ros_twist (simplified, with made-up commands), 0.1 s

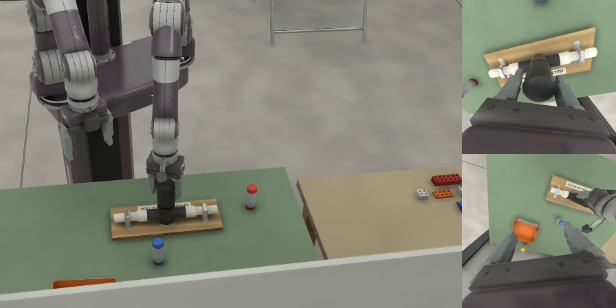R 376 -256 374, 0 0 -100, 0 100 0, 94. L 387 -46 125, 0 1 -100, -76 -65 0, 63. Base. Camera 1490 -720 1353, -59 48 -64, 59 80 6

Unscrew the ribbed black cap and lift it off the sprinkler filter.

right_twist: {linear: {x: 0.000, y: 0.000, z: 0.000}, angular: {x: 0.00, y: 0.00, z: 0.00}}
right_gripper: {position: 0.094}
left_twist: {linear: {x: 0.000, y: 0.000, z: 0.000}, angular: {x: 0.00, y: 0.01, z: -0.07}}
left_gripper: {position: 0.063}
cmd_vel: {linear: {x: 0.000, y: 0.000}, angular: {z: 0.00}}
